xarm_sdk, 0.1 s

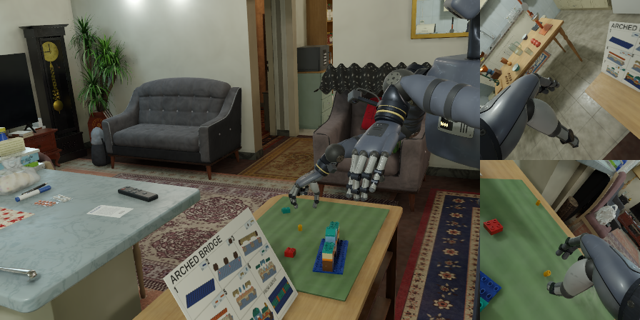R 341 -492 124, 5 0 -100, 90 -43 5, 53, tips 14 12 125, 23 80 125, 6 81 125, -10 41 66, -21 40 59. L 532 162 445, 0 0 -100, -91 -42 0, 96, tips 15 12 123, 21 -106 124, 4 -106 125, -13 -107 122, -28 -104 102. Base. Camera 1082 935 792, -31 -90 -29, -94 35 -6
right.set_servo_cartesian([340.7, -491.6, 123.7, 177.4, -1.2, 64.2])
right.set_gripper_position(470)
right.move_thumb(14.4, 12.4, 124.5)
right.move_index(23.3, 80.5, 125.4)
right.move_middle(6.2, 80.6, 124.7)
right.move_ring(-10.3, 40.5, 65.7)
right.move_little(-21.4, 39.8, 59.1)
left.set_servo_cartesian([532.2, 161.7, 445.3, -180.0, -0.2, -64.9])
left.set_gripper_position(850)
left.move_thumb(15.1, 12.0, 123.1)
left.move_index(21.1, -105.7, 124.2)
left.move_middle(4.0, -106.2, 125.3)
left.move_ring(-12.5, -106.9, 121.5)
left.move_little(-28.1, -104.4, 102.2)
base.move(0.0, 0.0, 0.0)

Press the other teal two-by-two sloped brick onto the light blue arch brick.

right.set_servo_cartesian([334.6, -553.2, 105.1, 177.4, -0.6, 68.5])
right.move_thumb(14.6, 11.8, 124.5)
right.move_index(23.3, 80.4, 125.4)
right.move_ring(-10.3, 40.6, 66.0)
right.move_little(-21.5, 38.8, 59.9)
left.set_servo_cartesian([532.4, 161.7, 445.2, -180.0, 0.0, -64.9])
base.move(0.0, -0.1, 0.0)
